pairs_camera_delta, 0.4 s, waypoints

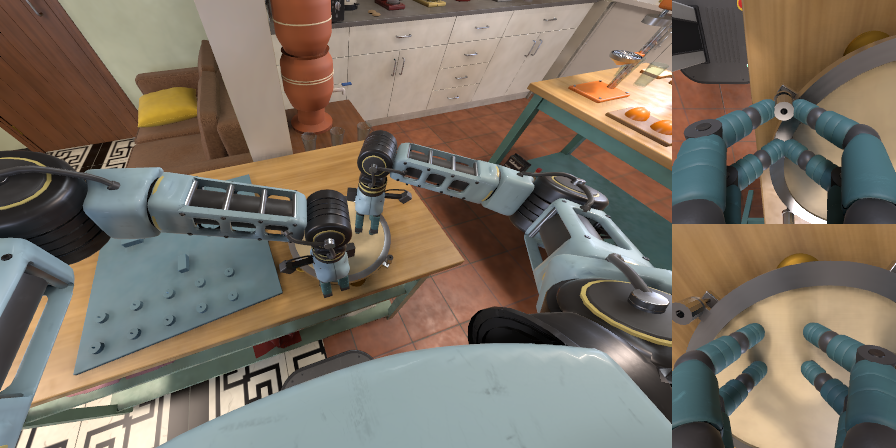R 79 -3 602, 0 58 81, -10 81 -58, 30, tips 19 -23 131, 19 23 131, -19 23 131, -19 -23 131. L -12 122 506, 0 58 81, -30 -78 55, 9, tips 19 12 130, 19 -13 130, -19 -5 127, -19 6 127. Base. Head -18 54. Camera 548, 0 -58 -81

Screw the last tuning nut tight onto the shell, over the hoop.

R: position x=+0 y=+3 z=+4 rotation rx=+0.0 ry=-0.1 rz=+0.1 grip=+1 thumb thumb_x=+0 thumb_y=-1 thumb_z=+0 index index_x=+0 index_y=+0 index_z=+1 middle middle_x=+0 middle_y=+0 middle_z=+0 ring ring_x=+0 ring_y=+0 ring_z=+1 | L: position x=-4 y=+15 z=-10 rotation rx=-0.1 ry=+34.2 rz=+48.2 grip=-9 thumb thumb_x=+0 thumb_y=-14 thumb_z=-6 index index_x=+0 index_y=+21 index_z=-10 middle middle_x=+0 middle_y=+13 middle_z=-7 ring ring_x=+0 ring_y=-14 ring_z=-8
